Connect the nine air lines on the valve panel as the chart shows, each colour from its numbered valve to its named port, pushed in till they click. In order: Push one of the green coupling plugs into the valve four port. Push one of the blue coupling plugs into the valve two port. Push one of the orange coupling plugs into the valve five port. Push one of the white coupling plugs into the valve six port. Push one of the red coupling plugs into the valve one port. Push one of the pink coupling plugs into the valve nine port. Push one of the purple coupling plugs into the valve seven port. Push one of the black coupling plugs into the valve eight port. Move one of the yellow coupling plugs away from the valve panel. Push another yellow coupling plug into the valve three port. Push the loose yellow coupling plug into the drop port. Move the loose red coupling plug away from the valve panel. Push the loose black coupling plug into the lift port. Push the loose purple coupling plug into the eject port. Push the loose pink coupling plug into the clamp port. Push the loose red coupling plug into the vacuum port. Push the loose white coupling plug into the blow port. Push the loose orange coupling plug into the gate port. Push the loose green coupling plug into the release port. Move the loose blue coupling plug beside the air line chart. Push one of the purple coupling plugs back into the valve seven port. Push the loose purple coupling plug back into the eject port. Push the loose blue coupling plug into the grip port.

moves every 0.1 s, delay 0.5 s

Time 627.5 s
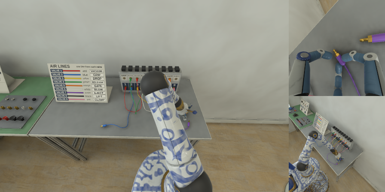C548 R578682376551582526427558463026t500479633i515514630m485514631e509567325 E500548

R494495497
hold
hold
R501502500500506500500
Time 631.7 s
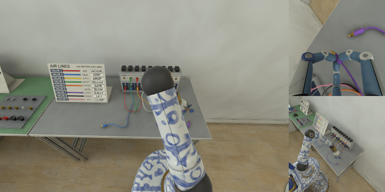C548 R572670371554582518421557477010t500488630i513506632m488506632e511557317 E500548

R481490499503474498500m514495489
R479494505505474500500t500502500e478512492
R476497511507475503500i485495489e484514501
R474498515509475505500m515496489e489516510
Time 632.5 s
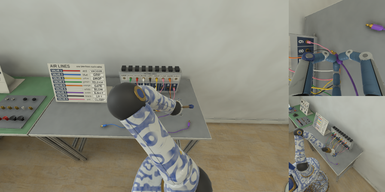C548 R555661372529576559462565435009t500490629i513506632m488505632e490557299 E500548

R491511543505493502500
R496512547502497502500
R499511548m516496488
R500510548i484496488
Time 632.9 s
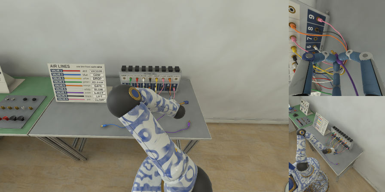C548 R543660380500568573481572433009t500490629i513506632m488506632e487564304 E500548

R500508547
R501506538
R502503529t500506496i486493490m514493490
R501502516
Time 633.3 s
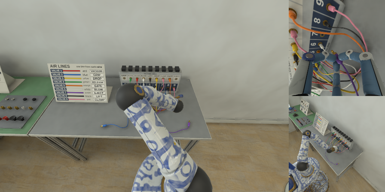C548 R538664398490563577486575436009t500490630i512506632m488506632e490572316 E500548

R501500507
hold
Rt500505499
hold
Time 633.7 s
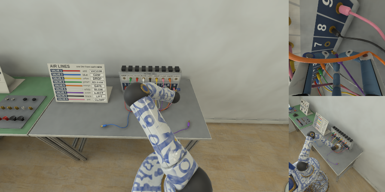C548 R538668415490564576486575436009t500490630i513506632m488506632e494579324 E500548

R500500501
R500502505500499500500t500503500i486494490m513493490e499507503
R500504509501497500500t500502500i487494491m513494491e501510506
R501503511m512494491
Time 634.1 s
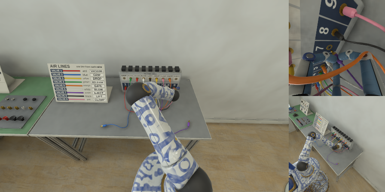C548 R538668418490563577485575436007t500492627i512506633m488505633e495580325 E500548

R501501510t500501501i489495492m511495492
R501498508i489495493m511495493
R500497507501500499500i490496493m510495493
R500497507t500500502i490496494
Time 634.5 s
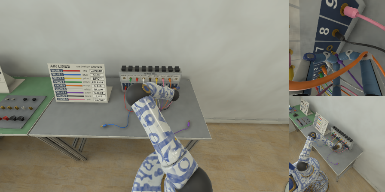C548 R538668419489563577486575436007t500493628i512506633m488506633e495581326 E500548

R500498507501500500500i491496494m509496494
R500499506t500499502
Ri492496495m508496495
hold
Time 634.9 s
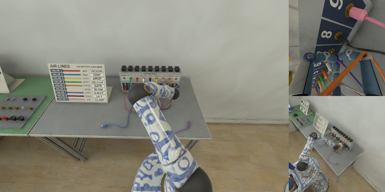C548 R538668423488563577487576436007t500493628i512506633m488506633e497583328 E500548

Rt500499502i493497496m507497496
hold
R500499501t500497502i496498497m504498497
R500500499501500500500t500493502i500501498m500501498
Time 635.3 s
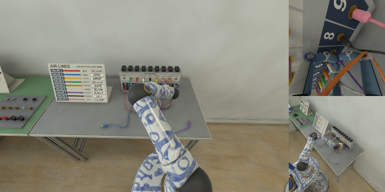C548 R538668424489561578487577437007t500492629i512506633m488506634e497584328 E500548

R499501496506501498500t500491502i503503499m497503499
R500502493511502496500i503503500m497504500
R500503491515502494500t500496501i503503500m497503500
R500503491517502493500
R500503491517503493500i501500500
R500503491517503494500
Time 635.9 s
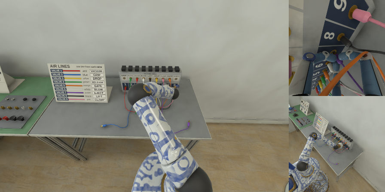C548 R538668424489561579487578438010t500489631i513506633m487506633e496584328 E500548

R500503492517503494500
R501503492516503494500
R500501495511502496500
hold
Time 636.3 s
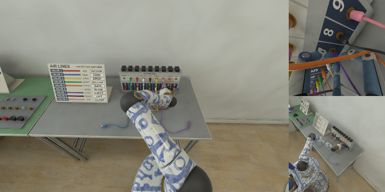C548 R538668421495546589492588454021t500482633i516510632m484509633e487593325 E500548

hold
hold
Rt500505500i496498500m504498500
hold
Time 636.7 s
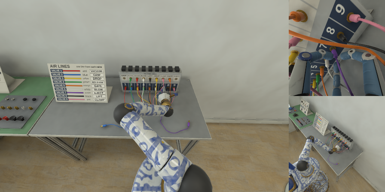C548 R538669418501525597499597475021t500481633i516509632m484509633e479608321 E500548

Rt500505500i496498500m504497500
Rt500504500i496498500m504497500
Rt500504500i496498500m504497500
Rt500504500i496498500m505498500
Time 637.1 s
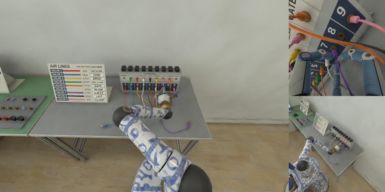C548 R538669417502521598500598479022t500481633i516509632m484509633e478611321 E500548

Rt500505500i495498500m505498500
Rt500505500i496497500m505497500
Rt500505500i496497500m505497500
Rt500506499i495497499m501499499
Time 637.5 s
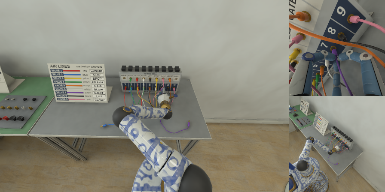C548 R538669417502521598500598479011t500488633i512507633m488507633e478611321 E500548

Rt500501498i494497499
Rt500507494i492495493m509494493
Rt500516487i481489482m520488482
Rt500524479i474485469m528484469
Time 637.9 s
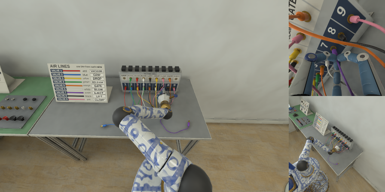C548 R538669417502521598500598479001t500492634i507504633m492505634e478611321 E500548

Rt500525476i472484465m529482465
Rt500524477i473484466m528482466
R501501502
R501501505
R500500507m528482467
